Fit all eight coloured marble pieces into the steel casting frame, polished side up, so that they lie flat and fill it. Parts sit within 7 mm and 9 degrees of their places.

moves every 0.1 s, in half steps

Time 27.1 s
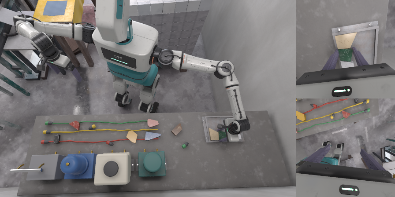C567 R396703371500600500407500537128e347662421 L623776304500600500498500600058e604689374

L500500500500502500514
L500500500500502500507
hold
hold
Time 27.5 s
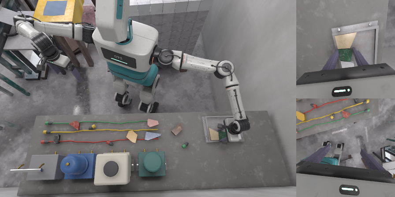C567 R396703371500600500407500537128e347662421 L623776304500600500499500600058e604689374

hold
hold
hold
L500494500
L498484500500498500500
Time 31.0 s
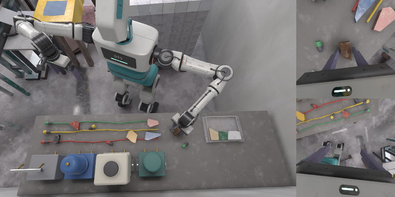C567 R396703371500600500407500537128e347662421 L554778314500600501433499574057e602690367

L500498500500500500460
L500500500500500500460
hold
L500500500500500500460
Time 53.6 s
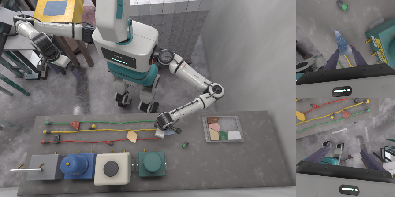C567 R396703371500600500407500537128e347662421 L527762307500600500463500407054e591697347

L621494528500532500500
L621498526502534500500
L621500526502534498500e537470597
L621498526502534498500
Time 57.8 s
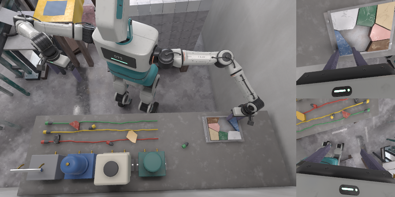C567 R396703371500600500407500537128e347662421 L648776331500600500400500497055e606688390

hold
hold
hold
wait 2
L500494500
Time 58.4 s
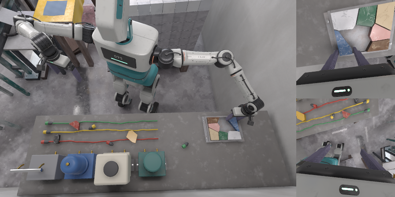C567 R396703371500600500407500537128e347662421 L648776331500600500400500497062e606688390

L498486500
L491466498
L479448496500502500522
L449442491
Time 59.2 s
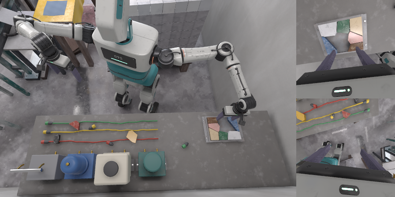C567 R396703371500600500407500537128e347662421 L625761327501600500400501501084e606682399

L375500475500506502500
L375502475500504502500
L377502473501504504500e503508473
L377502473501506504500e505516460
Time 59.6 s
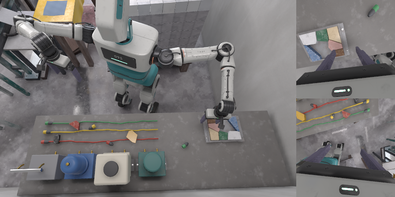C567 R396703371500600500407500537128e347662421 L598761322501600500400501505084e606682396

L377502473500506502500
L377500473500506502500
L377500475500506502500
L377502475500504502500
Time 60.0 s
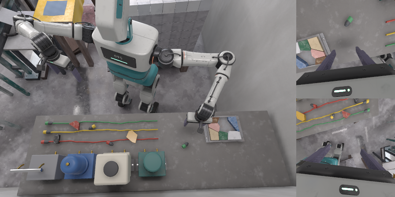C567 R396703371500600500407500537128e347662421 L574761317501600500400501509084e605685382

L379502474500504502500
L379500474500506502500
L379500474500506502500
L377500475500506502500
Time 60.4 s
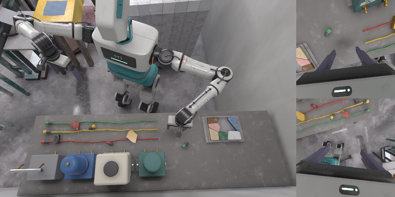C567 R396703371500600500407500537128e347662421 L544761311501600500401501513084e600691361

L379500474
L379500474500504500500
L379500474500506500500
L379500474498506502500e414518413
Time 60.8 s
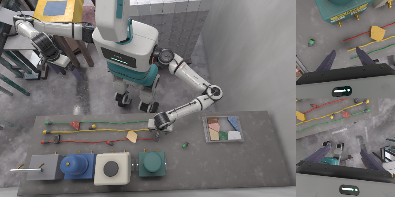C567 R396703371500600500407500537128e347662421 L517761306501600501401501516084e584699339

L379500474498506502500
L379498474
L381502476500504502500
L396512479498506500500
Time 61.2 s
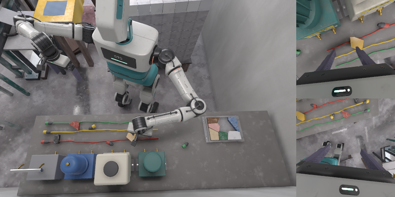C567 R396702371500600500407500537128e347662421 L491761301501600501402501519084e562701323

L413522482
L444534486498502502500
L474542493
L493534497
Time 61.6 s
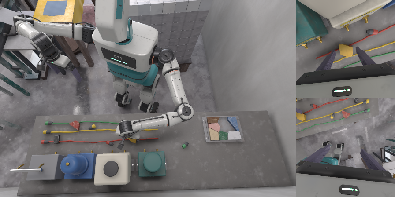C567 R396703371500600500407500537128e347662421 L478768298501600500402501521084e549705319

L498520500
hold
hold
hold
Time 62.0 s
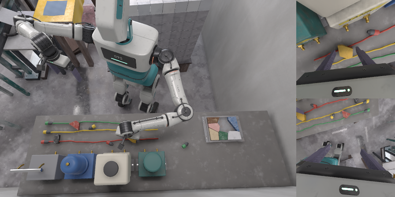C567 R396703371500600500407500537128e347662421 L477770298500600500402500522084e549706319

L500508500
L500518500500502500500
L500528500
L500534500
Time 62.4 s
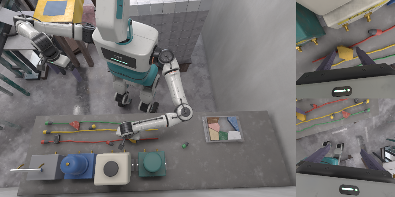C567 R396703371500600500407500537128e347662421 L477775298500600500403500522084e549708320

L500528502
L500516502e502502502
Le502494500
hold
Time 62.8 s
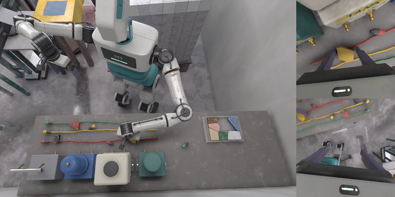C567 R396702371500600500407500537128e347662421 L477778299500600500403500522084e549709320

hold
L500500500500500500460
L500500500500500500460
L500500500500500500460
hold
L500500500500500500460
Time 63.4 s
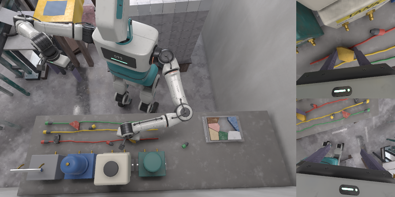C567 R396703371500600500407500537128e347662421 L477778299500600500403500522067e549709320

L500500500500500500490
L500500500500500500490
L500494500500500500490
L500488500
L500478498
L500474500
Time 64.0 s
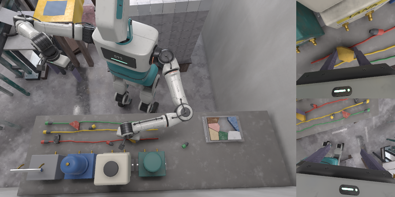C567 R396703371500600500407500537128e347662421 L477776298500600500403500522067e550708320

L500472500
L500476500
L500484500
L500492500
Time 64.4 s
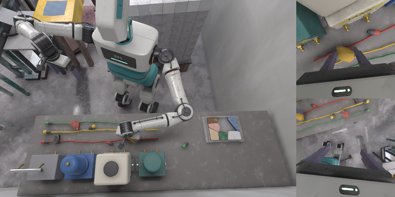C567 R396703371500600500407500537128e347662421 L477771298500600500403500522067e550706319

hold
hold
hold
L507494503500498500500
L519486504500492500500
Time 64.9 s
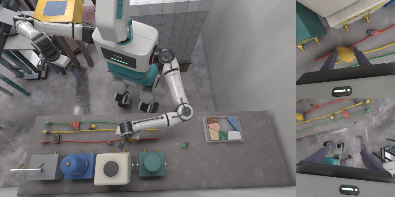C567 R396703371500600500407500537128e347662421 L478770299500600500402500522067e550706319

L549470509500484502500
L576458516502474502500
L601462519502466500500
L616472522502462498500
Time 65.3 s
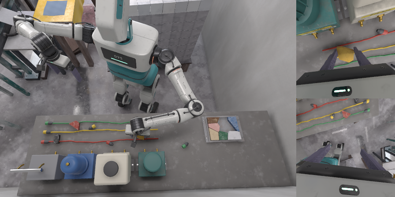C567 R396703371500600500407500537128e347662421 L493763301499600500400499503067e565703325

L623486525502460500500
L625496525502458500500
L623498525502458498500
L623498523502458498500
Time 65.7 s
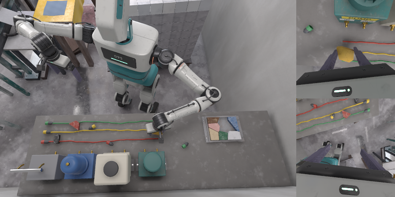C567 R396703371500600500407500537128e347662421 L517761306499600500403499476067e587698342

L623500523502460500500
L623500523500460500500
L623498523500458498500
L623498523502458498500e537468597
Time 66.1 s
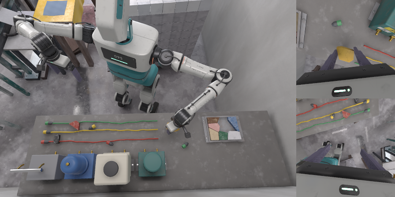C567 R396703371500600500407500537128e347662421 L548761311499600500417499444067e601690364

L621498526502460500500e526474595
L623498523500460500500e517474588
L623500523500460498500e512476581
L623500523502458498500e505480566
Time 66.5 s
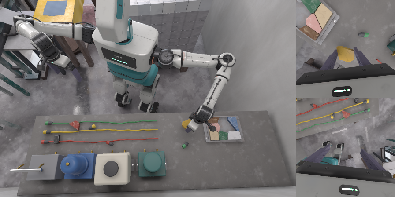C567 R396702371500600500407500537128e347662421 L575761316499600500439499421067e606684384

L623498523500458498500e501484557
L623498523500460498500e499490549
L623498523500460500500
L621500526502458500500
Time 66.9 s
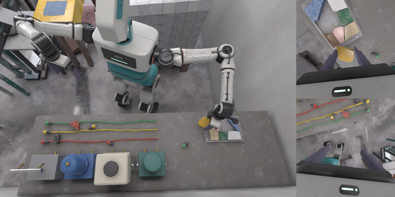C567 R396703371500600500407500537128e347662421 L602761320499600500466499406067e606682395

L623498523500458498500
L621500524500460498500
L606506520500464498500
L587518516502472498500
